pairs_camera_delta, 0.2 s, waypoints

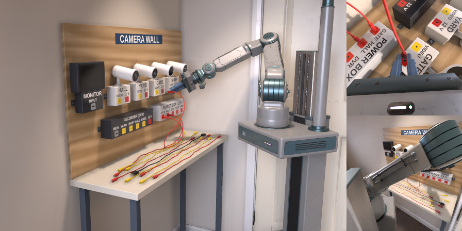R -3 -136 1985, -88 47 0, -31 -59 -74, 11. Base. Camera 542, 0 -98 -19

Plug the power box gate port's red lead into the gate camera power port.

position x=-11 y=-2 z=+7 rotation rx=+0.0 ry=-0.6 rz=+0.4 grip=-11 | base forward=+0 left=+0 turn_left=+0.0
